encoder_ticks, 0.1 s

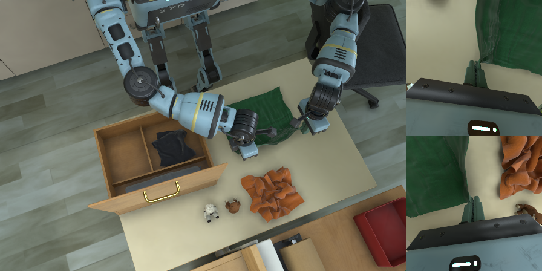R joints 108 1 -88 56 79 -80 -34, 615 19 857, 11 6 -99, 99 -1 10, 2. L joints 111 38 -93 79 84 -77 -49, 613 248 858, 10 -4 -99, -99 1 -10, 2. Torso joints 403. Base. Camera 902 -242 2017, -31 13 -94, 35 94 1
3282,2060,1043,2686,2949,1136,1661,2,3311,2481,993,2945,3009,1172,1486,2,403,0,0,2048

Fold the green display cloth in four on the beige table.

3312,2073,1020,2746,2963,1111,1709,0,3334,2498,989,3005,2997,1140,1529,0,404,0,0,2048
